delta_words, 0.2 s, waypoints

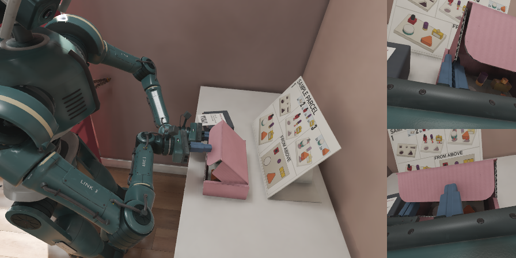R 79 615 630, 98 16 12, 12 1 -99, 0. L 138 674 753, 100 -1 -6, -6 -5 -100, 2. Base. Camera 764, 3 65 76, 100 -5 0

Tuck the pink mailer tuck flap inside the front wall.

R near 1 tipaway 0 open 1 L left 1 near 1 tipnear 1 open 23 B500500500
